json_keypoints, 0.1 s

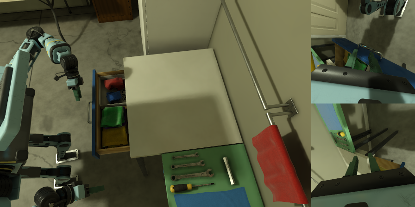R 495 -315 251, 71 10 -70, -70 0 -71, 30. L 377 208 155, -2 -61 -79, 3 79 -61, 34. Base. Camera 732 -425 1212, 6 44 -90, 99 -16 -1
{"right": {"points": [409.7, -327.0, 335.2, 512.3, -315.1, 269.2, 476.9, -315.4, 233.3]}, "left": {"points": [380.0, 281.1, 250.7, 377.9, 229.7, 139.0, 376.2, 186.9, 171.7]}, "base": [0.0, 0.0, 0.000]}

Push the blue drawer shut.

{"right": {"points": [409.5, -327.3, 335.3, 512.1, -315.2, 269.2, 476.7, -315.4, 233.4]}, "left": {"points": [377.7, 265.3, 252.9, 378.4, 214.5, 142.9, 376.9, 186.5, 160.8]}}
